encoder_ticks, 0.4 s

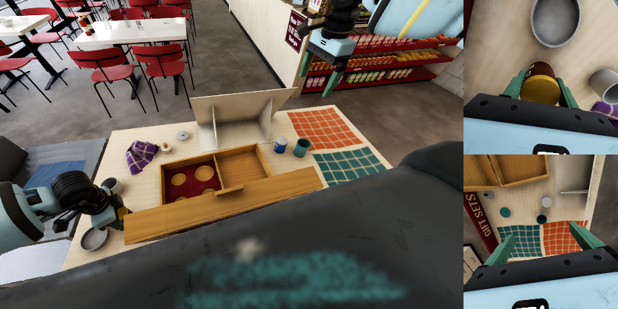R joints 130 55 -112 82 106 -94 -66, 501 -408 356, 0 1 -100, 100 1 0, 110. L joints 80 55 -96 110 -112 72 -15, 391 275 49, 1 0 -100, 96 27 1, 59. Torso joints 502. Base. Head -17 52. Camera 107 -22 620, 59 -18 -78, -30 -96 0
3526,2677,769,2982,3255,984,1292,110,2953,2676,953,3302,779,2867,1878,59,502,0,0,2048,1852,2635

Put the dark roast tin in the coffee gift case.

3526,2677,769,2982,3255,984,1292,110,2973,2688,967,3327,798,2894,1879,49,502,0,0,2048,1851,2634
